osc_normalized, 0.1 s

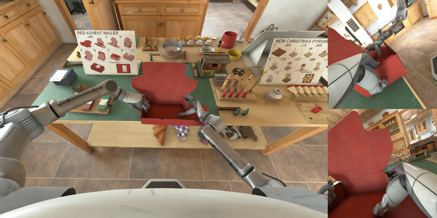R 600 -107 796, 29 84 -46, 94 -18 27, 94, tips 10 -2 134, 24 109 135, 6 107 135, -12 102 131. L 564 129 793, -1 -25 -97, 4 97 -25, 3, tips 18 -44 131, 24 -63 134, 6 -64 134, -11 -66 131. Base. Head 0 54. Camera 124 1 1428, 58 0 -81, 0 -100 0

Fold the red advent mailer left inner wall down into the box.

[0.000, 0.000, 0.000, 0.000, 0.000, 0.000, -0.86, 0.000, 0.000, 0.000, 0.000, 0.000, 0.000, 0.000, 0.000, 0.000, 0.000, 0.000, 0.000, 0.000, 0.001, -0.004, 0.083, -0.002, -0.001, 1.00, 0.000, 0.000, 0.000, 0.000, 0.007, -0.003, 0.000, 0.000, 0.000, 0.000, 0.000, 0.000, 0.000, 0.000, 0.000, 0.000, 0.000]
